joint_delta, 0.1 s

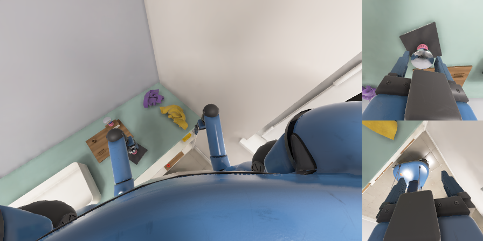R joints 5 -4 119 0 -115 -5, 393 -241 157, 0 0 -100, 0 -100 0, 94. L joints 4 -5 109 0 -104 -170, 404 241 99, 0 1 -100, -26 97 0, 68. Torso joints 800. Base. Camera 95 -16 889, 48 -12 -87, -24 -97 0

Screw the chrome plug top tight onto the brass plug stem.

L500501499500500615500 B500500500
